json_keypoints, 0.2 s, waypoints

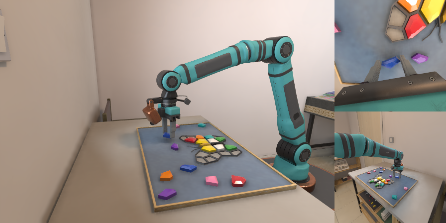R 825 12 43, 0 0 -100, -21 98 0, 53. Camera 1084 787 355, -30 -92 -26, -95 31 0
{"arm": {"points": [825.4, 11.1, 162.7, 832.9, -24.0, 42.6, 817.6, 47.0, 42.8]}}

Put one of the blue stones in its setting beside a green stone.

{"arm": {"points": [797.5, 17.8, 185.3, 805.8, -12.0, 65.2, 788.6, 48.4, 65.5]}}
